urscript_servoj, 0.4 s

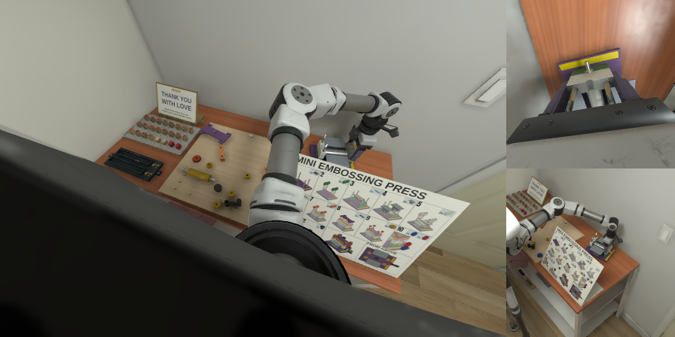R joints -17 98 108 72 77 75 23, 834 -187 75, 0 0 -100, -97 -25 0, 75. Torso joints 682. Base. Head 22 56. Camera 236 27 641, 52 21 -83, 37 -93 0
servoj([-0.2912, 1.7097, 1.8903, 1.2612, 1.3374, 1.3107, 0.4037])
rq_move(81)
set_torso([0.682])
set_base([0.000, 0.000, 0.0000])
set_head([0.3834, 0.9781])

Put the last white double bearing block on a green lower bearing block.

servoj([-0.2926, 1.7154, 1.8868, 1.2636, 1.3345, 1.3150, 0.4032])
rq_move(46)
set_base([0.000, 0.000, -0.0005])
